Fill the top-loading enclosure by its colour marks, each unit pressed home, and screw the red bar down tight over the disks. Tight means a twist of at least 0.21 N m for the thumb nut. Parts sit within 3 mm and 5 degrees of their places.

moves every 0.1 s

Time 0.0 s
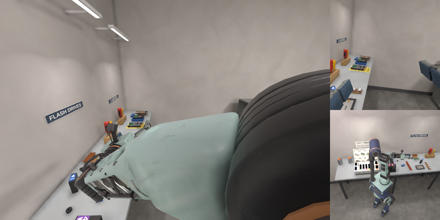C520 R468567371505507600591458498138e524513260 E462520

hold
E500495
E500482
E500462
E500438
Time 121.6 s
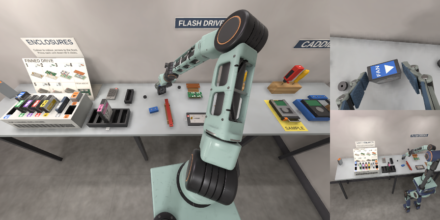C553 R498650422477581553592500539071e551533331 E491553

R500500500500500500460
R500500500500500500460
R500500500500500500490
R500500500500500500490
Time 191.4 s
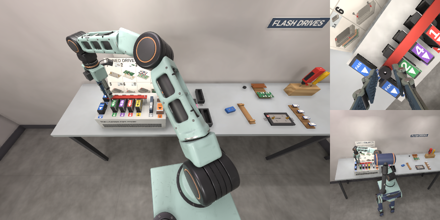C553 R419623374499600500587501450036e496544332 E491553

R500500500500440500500
R500500500500441500500
R500500500500442500500
R500500500500441500500e505510508
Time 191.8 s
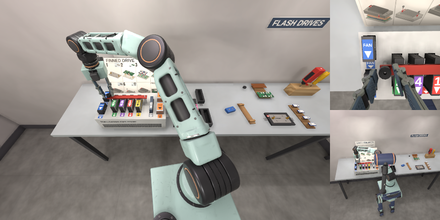C553 R418623374499600500593501536036e497548335 E491553

R499500500501445500500
R500500501500466500500
R500500500500488500500
hold
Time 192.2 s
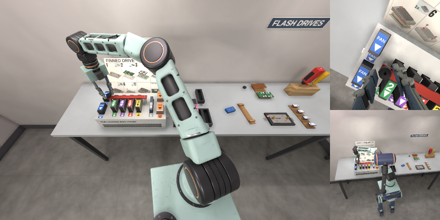C553 R418624374499600500570500571036e498550337 E491553

hold
R500500500500525500464
R500500500500550500500
R499499500500559500500
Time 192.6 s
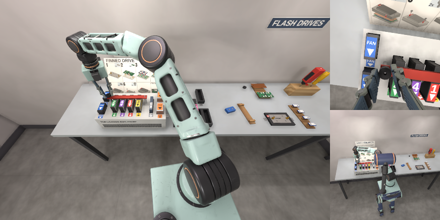C553 R418624374500600500595500530027e498548335 E491553

R500500500500558500500
R500500499500558500500e498494495
R500500499500559500500
R500500499500560500500
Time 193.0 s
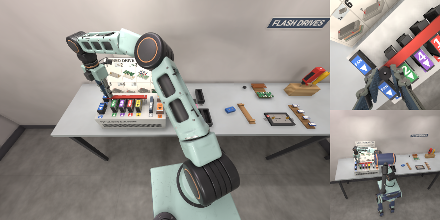C553 R419624374499600500583501444026e496545333 E491553

R499500500500559500500
R499500500500558500500
R499500500500559500500
R499500500500558500500e496495494
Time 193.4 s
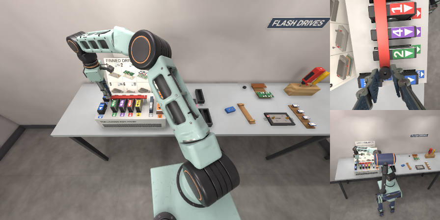C553 R419624374499600500508500400026e493542329 E491553

R499500500500559500500
R499500500500559500500
R499500500500559500500
R499500501500559500500
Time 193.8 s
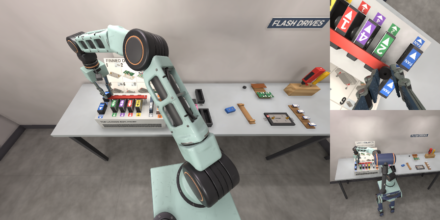C553 R418624374499600500428500431026e491540326 E491553

R499500501500559500500
R500500501500559500500
R500500501500559500500e495497494
R500500501500559500500
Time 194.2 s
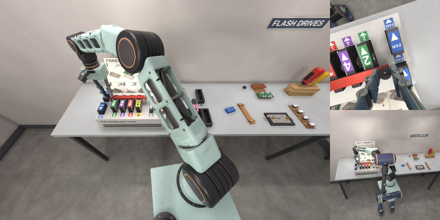C553 R418624374499600500401499513026e488538322 E491553

R500501501500559500500
R501501501500560500500
R501501501501559499500
R501501501501558499500
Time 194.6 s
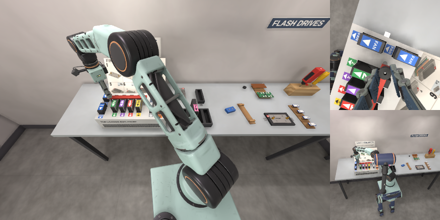C553 R418624374499600500449499586026e485537318 E491553

R501501501500559499500
R501501501500559499500e494500493
R501501500500550499510
R501501500500509500500
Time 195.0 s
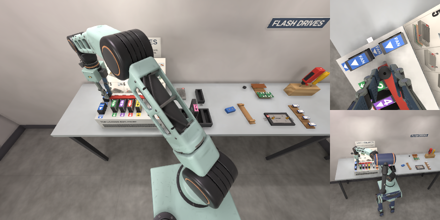C553 R418624374499600500521500598032e482536315 E491553

R500500500500465500500
R500499500500444500500
R500500500500441500500
R500500500500441500500
